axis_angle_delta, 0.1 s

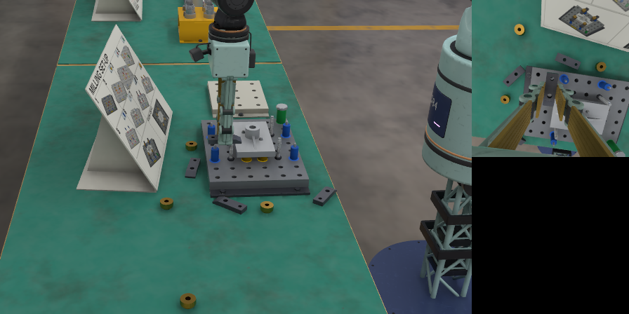R 747 198 122, 1 2 -100, 2 -100 -2, 25. Camera 902 1644 904, -11 -86 -50, -99 11 3

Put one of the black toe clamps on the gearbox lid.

position: -0.8 -3.0 -0.4; rotation: -0.67 0.47 -0.57 1.4; gripper: 0.0
